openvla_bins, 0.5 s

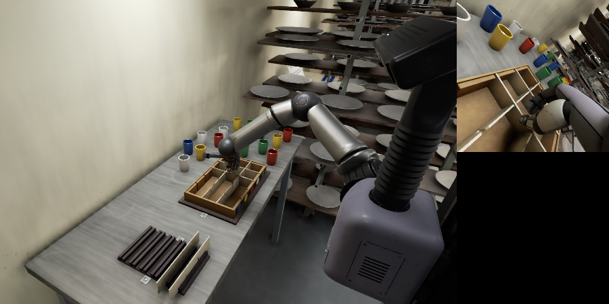R 9 73 1116, -2 82 58, 26 -55 79, 12, tips 13 28 104, 18 54 105, 4 52 104, -10 52 101. Base. Camera 696, 4 -86 -50

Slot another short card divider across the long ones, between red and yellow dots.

106 138 65 129 77 95 53 127 126 128 128 128 128 127 129 128 128 129 128 128 128 128
